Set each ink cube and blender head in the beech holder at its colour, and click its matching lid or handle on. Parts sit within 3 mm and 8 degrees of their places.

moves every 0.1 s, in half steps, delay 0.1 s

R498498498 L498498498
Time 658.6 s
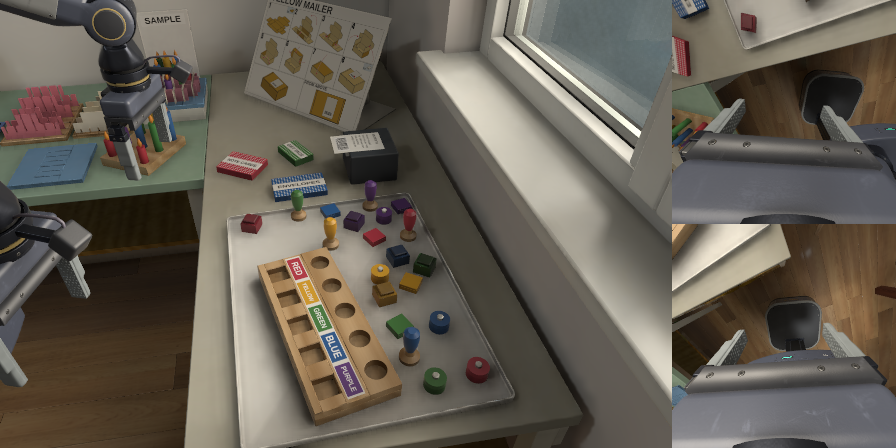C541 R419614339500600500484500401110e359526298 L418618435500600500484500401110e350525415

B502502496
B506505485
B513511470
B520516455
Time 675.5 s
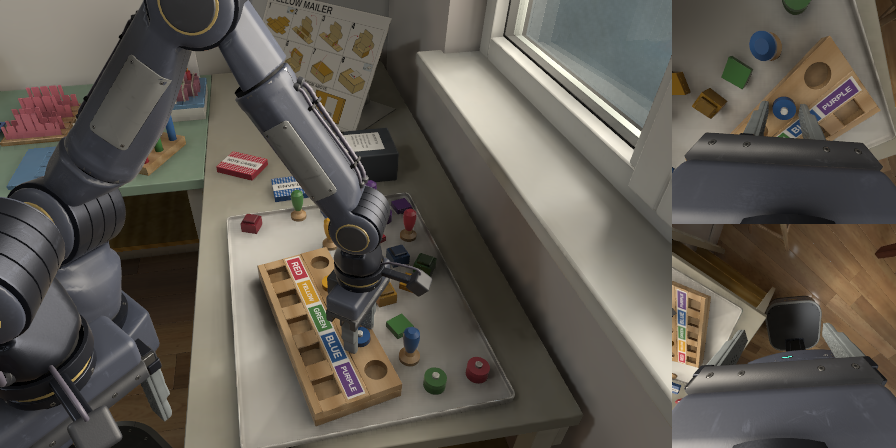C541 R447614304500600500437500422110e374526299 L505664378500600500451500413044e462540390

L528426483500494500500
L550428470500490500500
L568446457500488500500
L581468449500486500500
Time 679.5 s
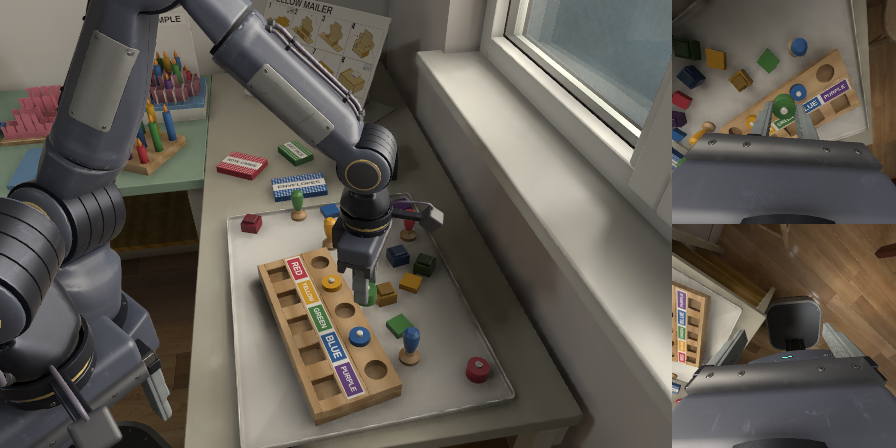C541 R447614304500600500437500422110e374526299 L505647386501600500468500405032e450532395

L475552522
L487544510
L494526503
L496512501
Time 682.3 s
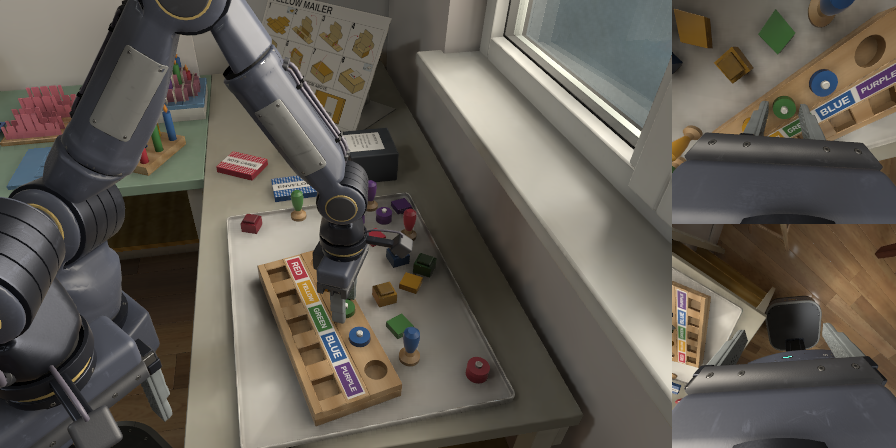C541 R447614304500600500437500422110e374526299 L499663392500600500468500405044e459538395

L519448515500476500500
L528460522500466500500
L532476525500462500500
L532484525500462500500
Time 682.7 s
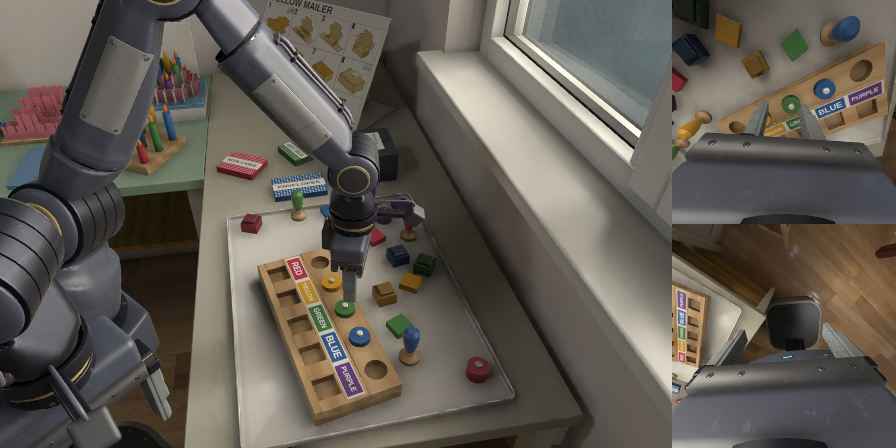C541 R447614304500600500437500422110e374526299 L504654396500600500485500401044e454535396

L530490526502462500500
L530494526502462500500
L532498525500462498500
L530500526500464498500
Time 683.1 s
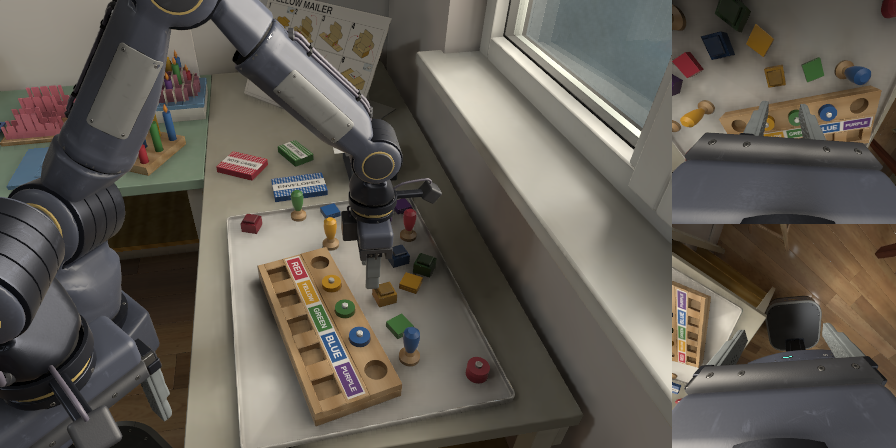C541 R447614304500600500437500422110e374526299 L511652401500600500512500401044e456536395

L526502520500470500500
L519504515500478500500
L510508511500486500500
L503508506500492498500
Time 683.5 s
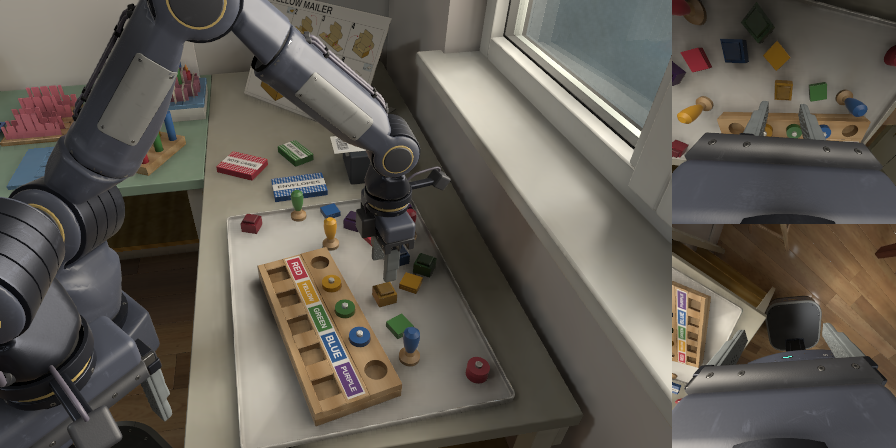C541 R447614304500600500437500422110e374526299 L516653405500600500532500405044e461539395

hold
hold
hold
L500520498
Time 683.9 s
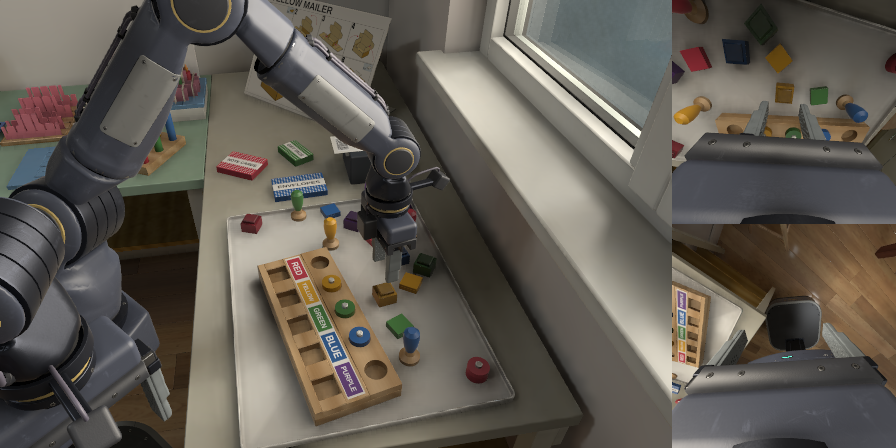C541 R447614304500600500437500422110e374526299 L516655406500600500534500406044e462540395

L500542498
L498556498
L498552498
L498540498
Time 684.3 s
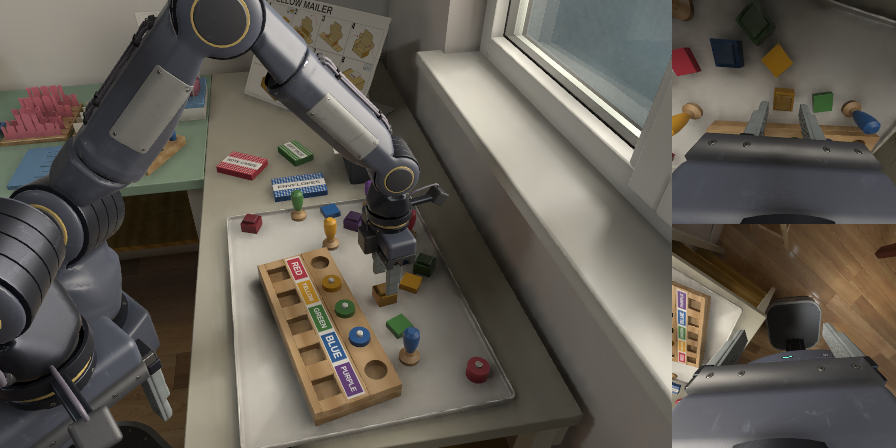C541 R447614304500600500437500422110e374526299 L516663405500600500534500406044e466544394

L498528500500500500484
L498512500
L498504498
hold
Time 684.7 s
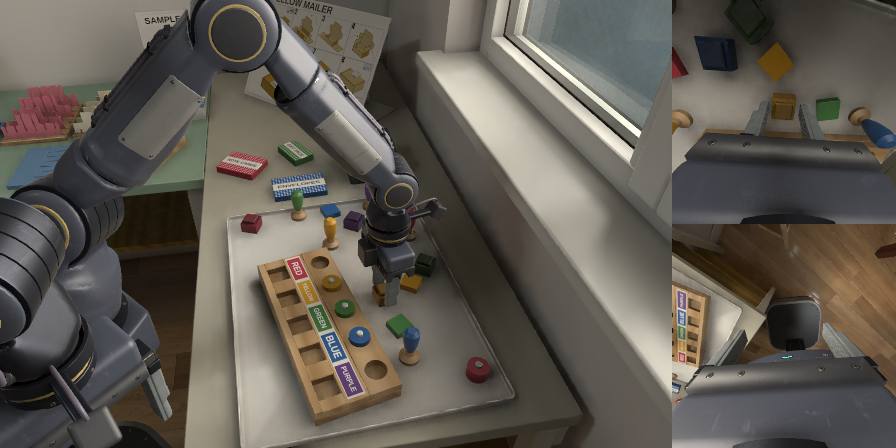C541 R447614304500600500437500422110e374526299 L517669405500600500534500406044e470548394

hold
L498498500
L498498500500500500492
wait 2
L494478501502500500504
L488454500
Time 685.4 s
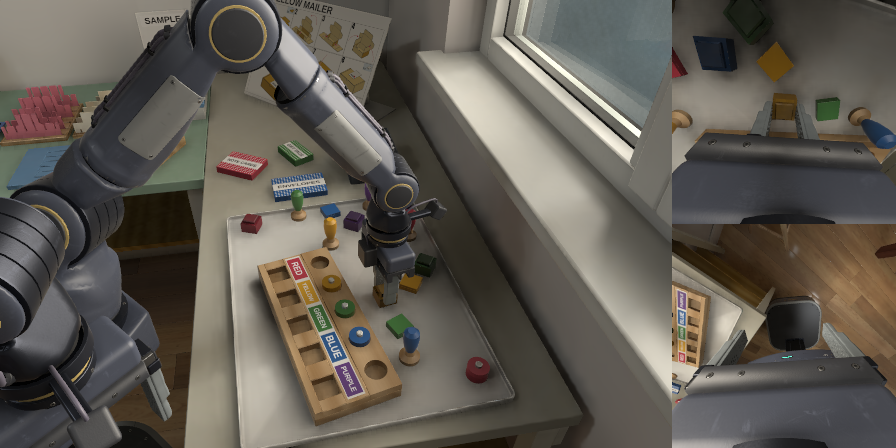C541 R447614304500600500437500422110e374526299 L517669405500600500534500406032e470548394

L467434495
L442432491
L419442489500498500500
L407460487
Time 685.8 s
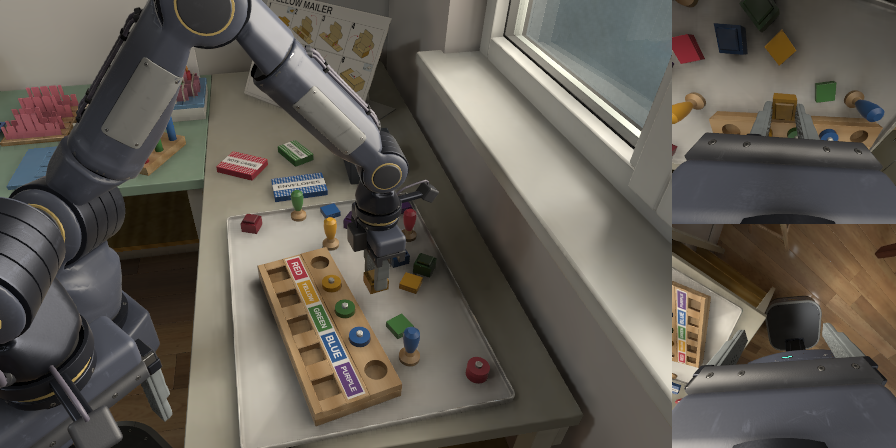C541 R447614304500600500437500422110e374526299 L511658404500600501534500406032e460539394

L400478486498498500500
L398488486498496500500
L401498488
L411506488500498502500
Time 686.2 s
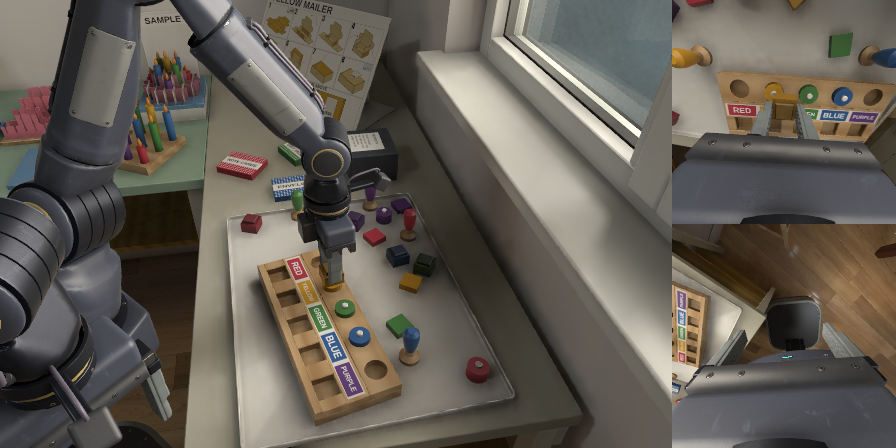C541 R447614304500600500437500422110e374526299 L491652401501600500536500407032e445530397

L430518491
L450526494
L473526496500498500500
L488522498
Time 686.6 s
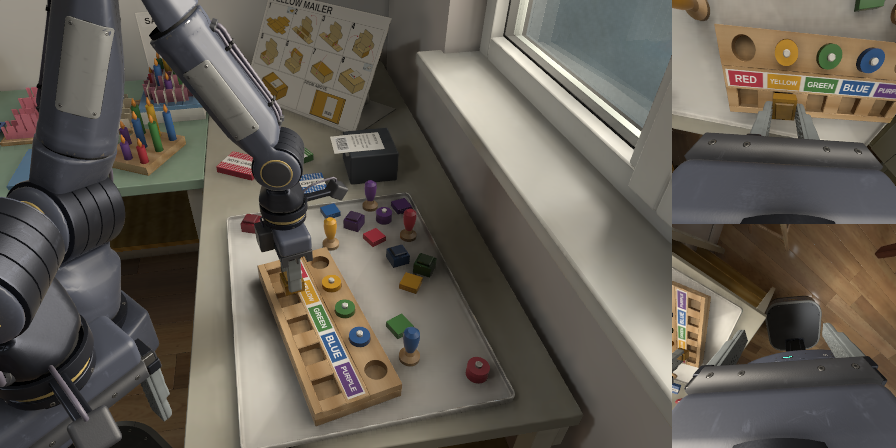C541 R447614304500600500437500422110e374526299 L477656399500600500536500407032e439528399

L496512501
hold
hold
hold
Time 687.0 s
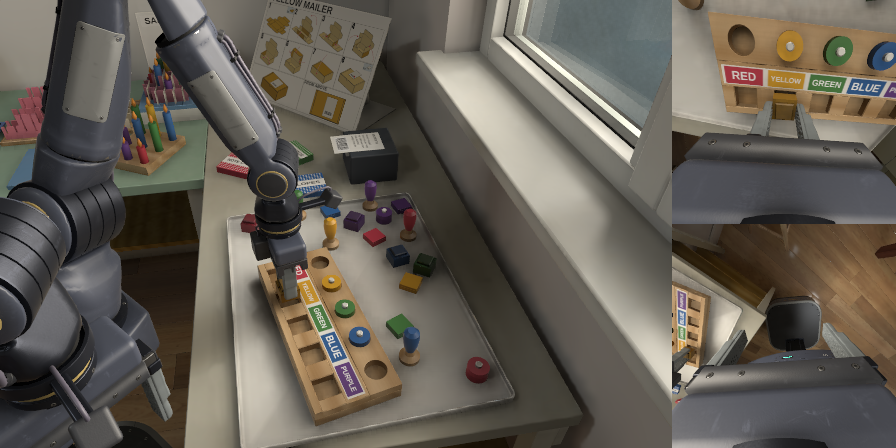C541 R447614304500600500437500422110e374526299 L475659399500600500537500407032e442529398

L498504498
L498508498500502500500
L498512498
L498512500
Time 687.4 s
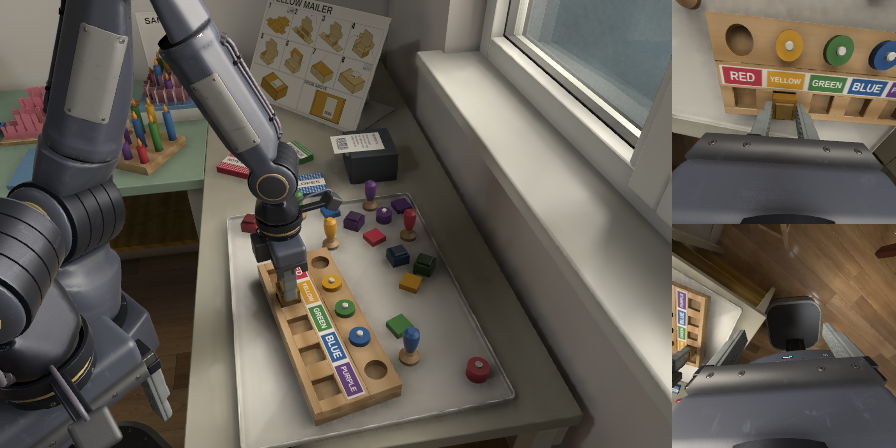C541 R447614304500600500437500422110e374526299 L475660399500600500536500407032e444529398

L498514500
L498514500
L498512500
L498510498
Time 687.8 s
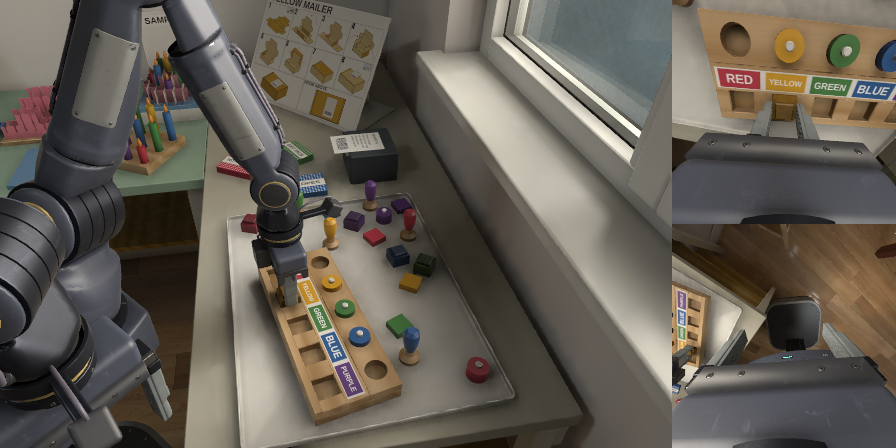C541 R447614304500600500437500422110e374526299 L475663399500600500536500407032e447531397

hold
hold
hold
L498500500500500500512
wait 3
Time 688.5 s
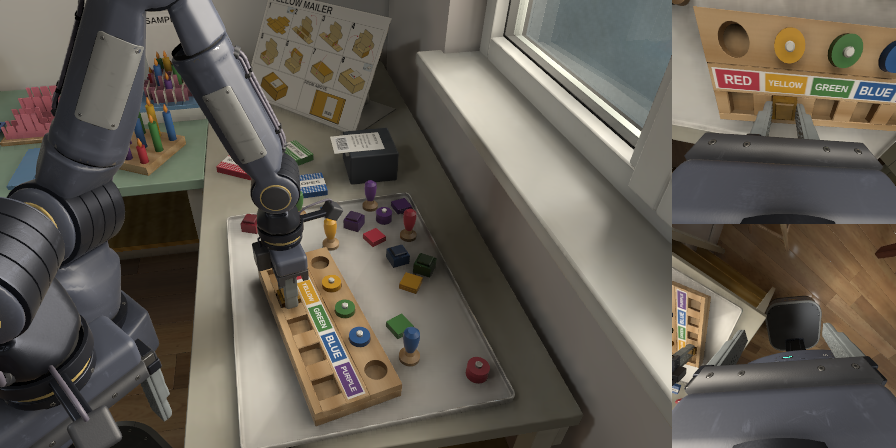C541 R447614304500600500437500422110e374526299 L475664399500600500536500407032e449532397

hold
hold
L498486500
L498464500
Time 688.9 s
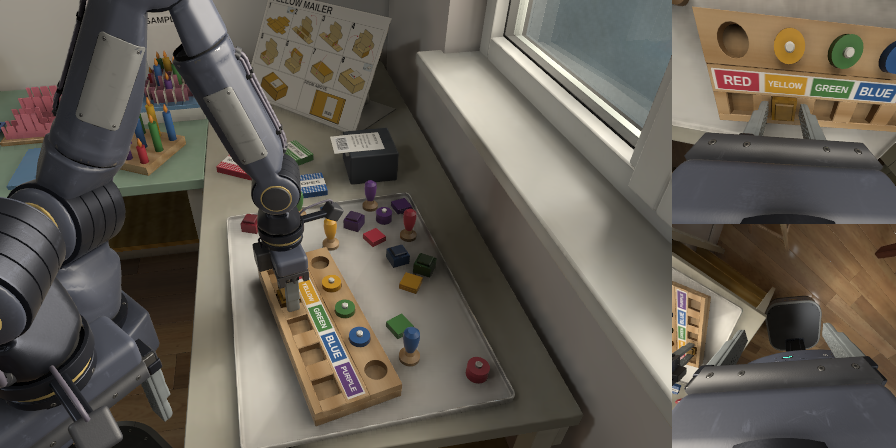C541 R447614304500600500437500422110e374526299 L476665399500600500536500407044e449532397

L509448507
L527442518
L552450532
L570472545
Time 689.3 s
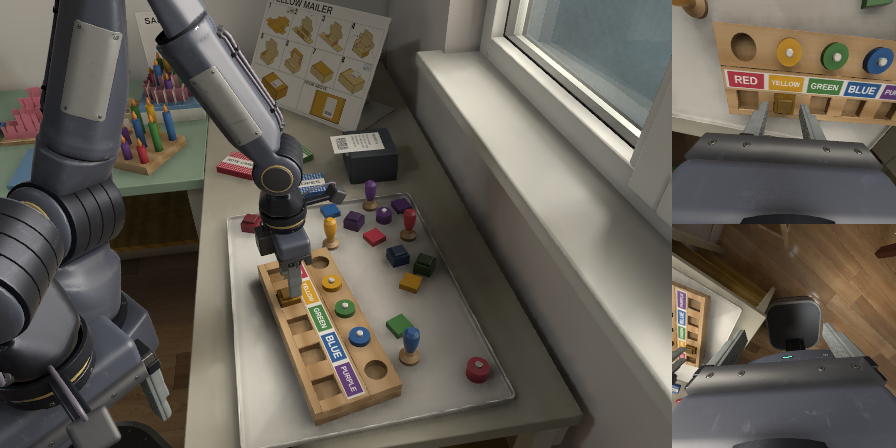C541 R447614304500600500437500422110e374526299 L478656401500600500537500407044e440528399

L584490553
L588498555
L588498555
L586498555
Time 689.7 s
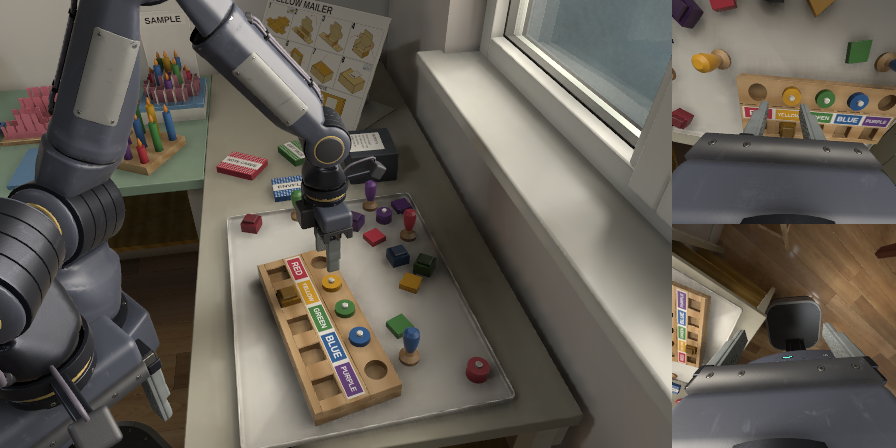C541 R447614304500600500437500422110e374526299 L495652411499600500537500407044e448532398

L586498555
L584500553e553544516
L577500548
L566500544
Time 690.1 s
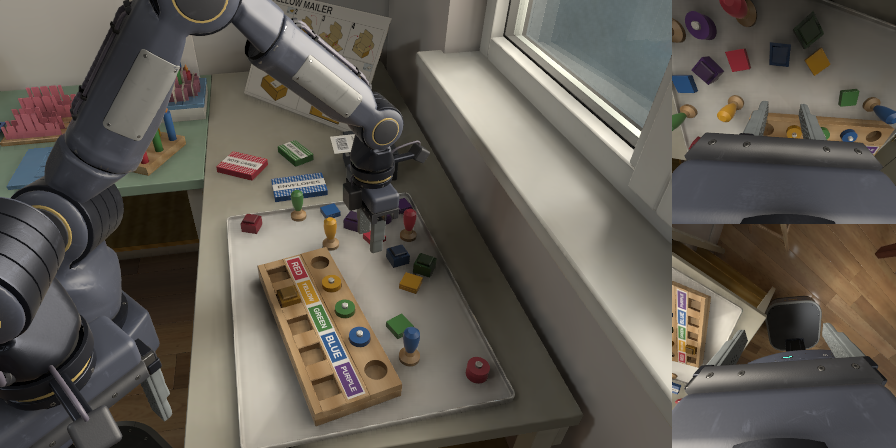C541 R447614304500600500437500422110e374526299 L513652422499600500536500407044e460540400

L549504531
L529510520
L511508508
hold
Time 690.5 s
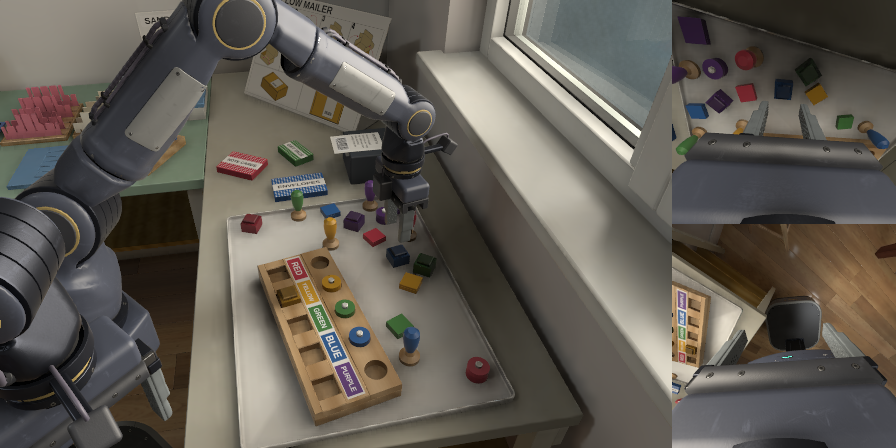C541 R447614304500600500437500422110e374526299 L524654429499600500536500407044e467548402

hold
hold
L498522500
L498544498
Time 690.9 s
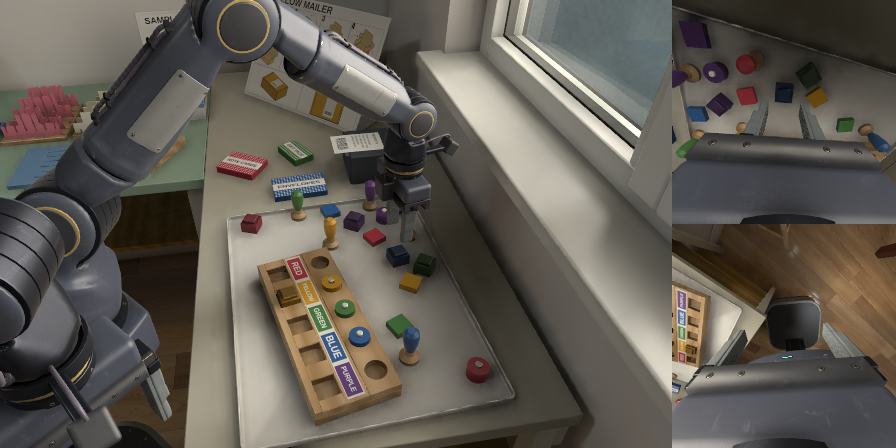C541 R447614304500600500437500422110e374526299 L524654430500600500536500407044e468548402

L498556498
L498552498
L498540500
L498526500500500498484
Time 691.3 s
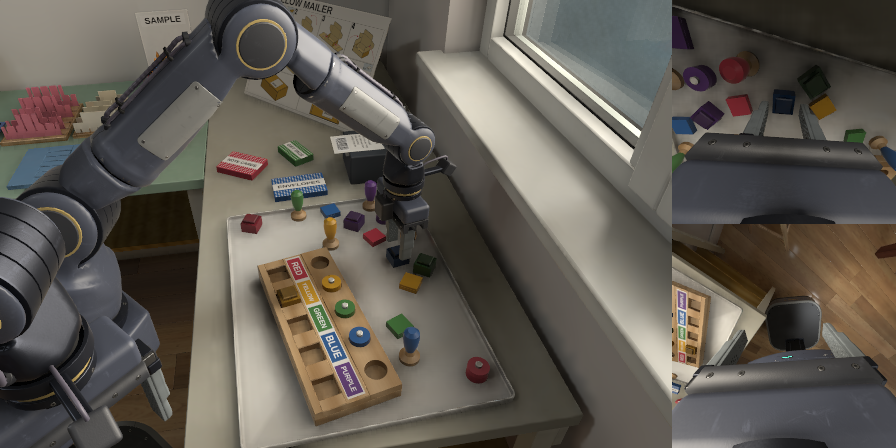C541 R447614304500600500437500422110e374526299 L524666430499600500536500407044e472553403

L498514500
hold
hold
L498498500500500500492
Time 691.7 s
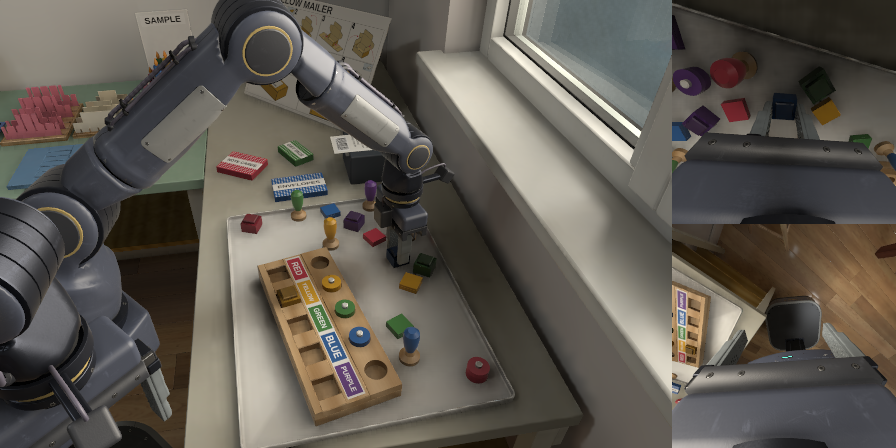C541 R447614304500600500437500422110e374526299 L524669430500600500536500407032e474555404

hold
hold
L498498500500500500504
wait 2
L495476495
L490454485
L474438464
